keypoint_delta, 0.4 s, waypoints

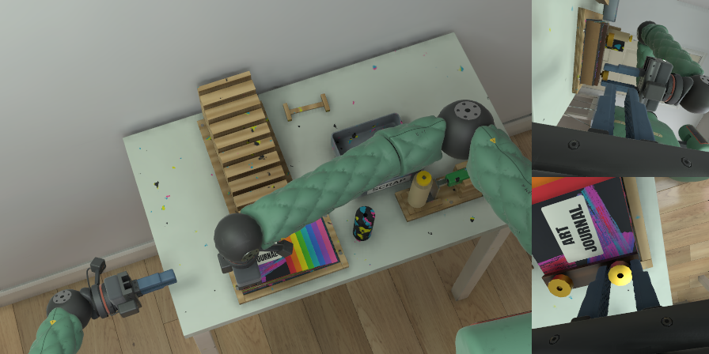R -100 1643 523, 0 100 0, 28 0 -96, 25. L -252 1625 509, 94 0 33, 0 -100 0, 12. Base. Camera 1708, -3 91 41, 100 4 0

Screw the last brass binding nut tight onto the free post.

R500503501524499473475499526 L500500500 B500500500
